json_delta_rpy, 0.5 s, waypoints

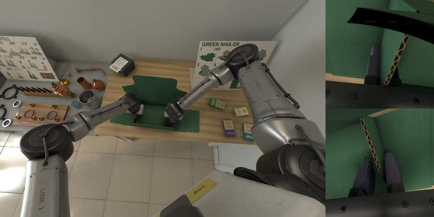R 369 -203 823, 16 -16 -97, -67 -74 1, 19. L 498 -19 804, 2 2 -100, -62 -79 -3, 4. Base. Head -31 69. Camera 208 -29 1516, 31 -19 -93, -52 -85 0

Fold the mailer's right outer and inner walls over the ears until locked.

{"right": {"position": {"x": -26.6, "y": -22.8, "z": 67.9}, "rotation": {"roll": 5.0, "pitch": 5.6, "yaw": 3.8}, "grip": 0.22}, "left": {"position": {"x": -0.9, "y": 0.3, "z": -2.3}, "rotation": {"roll": 2.0, "pitch": -0.9, "yaw": -0.1}, "grip": 0.00}, "base": {"forward": -0.1, "left": 0.0, "turn_left": 0.0}}
